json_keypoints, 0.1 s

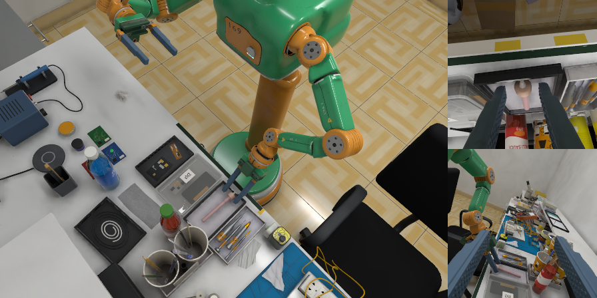R 328 -103 351, 2 100 -7, 95 0 32, 80. L 349 219 26, 67 0 -74, 0 100 0, 40. Camera 644 450 1030, -34 -32 -89, -74 67 4
{"right": {"points": [325.6, -222.2, 359.8, 280.8, -102.7, 335.2, 375.5, -102.4, 367.2]}, "left": {"points": [268.4, 218.9, 114.3, 349.5, 248.5, 25.7, 349.2, 188.8, 25.7]}}

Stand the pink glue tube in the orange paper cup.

{"right": {"points": [325.1, -222.0, 359.8, 280.1, -102.5, 335.3, 374.8, -102.1, 367.4]}, "left": {"points": [270.4, 219.4, 107.5, 351.0, 249.1, 18.6, 350.9, 189.3, 18.6]}}
